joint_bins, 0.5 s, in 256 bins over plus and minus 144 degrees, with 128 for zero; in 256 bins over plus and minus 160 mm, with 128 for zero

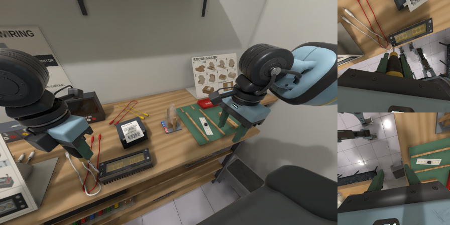R joints 134 71 -85 132 -71 102 -27, 354 -303 191, 0 0 -100, 100 -1 0, 55. L joints 130 35 -85 112 105 -97 -136, 432 127 196, 0 0 -100, -57 -82 0, 29. Torso joints 404. Base. Head -21 39. Camera 194 -31 470, 72 -28 -63, -36 -93 0

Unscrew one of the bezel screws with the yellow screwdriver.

128 128 128 128 128 128 128 128 128 128 128 127 129 127 128 0 128 128 128 128 128 128
